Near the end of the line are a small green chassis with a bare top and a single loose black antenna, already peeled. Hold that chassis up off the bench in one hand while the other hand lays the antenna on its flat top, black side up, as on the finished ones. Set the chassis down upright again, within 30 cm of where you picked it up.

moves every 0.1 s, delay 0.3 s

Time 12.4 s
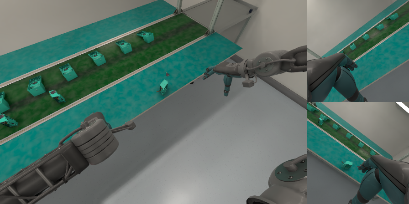C558 R572620346500600500440499580096t515488623i521606624m504606625r487607622e620508273 L461621295500600501560501420096t515512623i521394624m504394625r487393622e405583217

hold
Rm500498500
Ri498500500m500481499r500489501
Ri496500500m500456485r500458494
Ri495500500m502444462r502436467
Rm502457456r503448447
Ri498500500m502481468r502476456
Rr501496478
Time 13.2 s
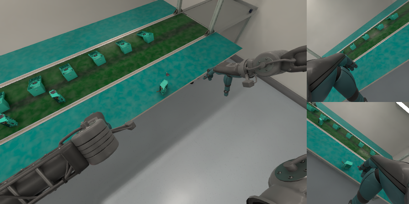C558 R572620346500600500440499580087t515488623i518605624m504574618r487579621e620508273 L461621295500600501560501420096t515512623i521394624m504394625r487393622e405583217

Rm500499494r500499493
Rm500500495r500500495
B500497501
B500489503
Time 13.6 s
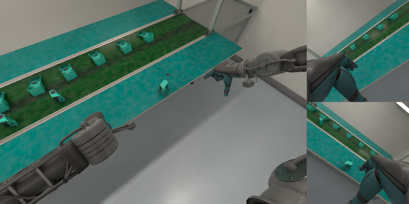C558 R572620346500600500440499580072t515488623i516605624m506543578r490540570e620508273 L461621295500600501560501420096t515512623i521394624m504394625r487393622e405583217

B500479506
B500467509
B499457512
B499448514
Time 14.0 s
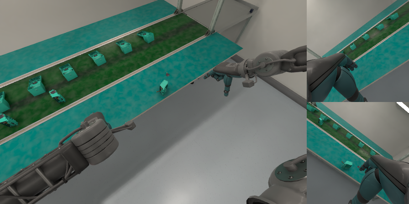C559 R573622344499600500440499580072t515488623i516605624m506544574r490540566e621510270 L463623292500600501560501420096t515512623i521394624m504394625r487393622e407585213

B498441516
B497436518
B497432519
B496430519
